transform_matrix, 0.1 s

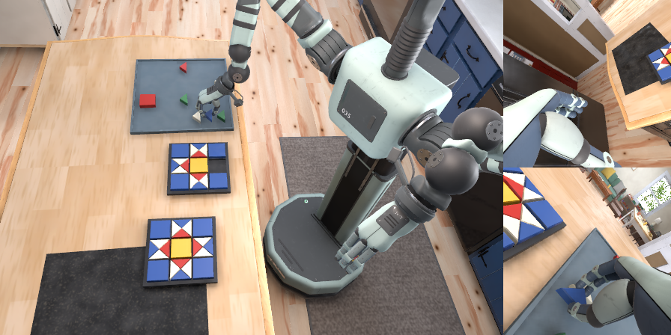R 377 -414 58, 1 0 -100, 86 -51 1, 18, tips 13 23 104, 20 53 106, 5 54 105, -8 34 49. L 472 278 415, 0 0 -100, -100 0 0, 81, tips 13 10 103, 18 -89 104, 3 -89 105, -11 -90 102. Base. Camera 820 349 1021, -38 -42 -82, -82 57 8
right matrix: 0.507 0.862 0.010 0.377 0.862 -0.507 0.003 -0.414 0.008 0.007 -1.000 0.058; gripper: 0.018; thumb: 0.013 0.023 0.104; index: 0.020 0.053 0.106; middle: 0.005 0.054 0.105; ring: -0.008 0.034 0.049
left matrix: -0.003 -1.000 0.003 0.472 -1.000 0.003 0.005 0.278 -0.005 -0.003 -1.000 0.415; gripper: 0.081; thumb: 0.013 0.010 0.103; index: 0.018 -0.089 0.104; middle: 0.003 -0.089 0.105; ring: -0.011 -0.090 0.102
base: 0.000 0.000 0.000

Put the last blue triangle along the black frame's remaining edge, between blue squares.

right matrix: 0.502 0.865 0.009 0.403 0.865 -0.502 0.004 -0.374 0.008 0.006 -1.000 0.059; gripper: 0.003; thumb: 0.014 0.032 0.102; index: 0.019 0.048 0.104; middle: 0.005 0.049 0.104; ring: -0.008 0.034 0.048
left matrix: -0.002 -1.000 0.001 0.472 -1.000 0.002 0.005 0.278 -0.005 -0.001 -1.000 0.415
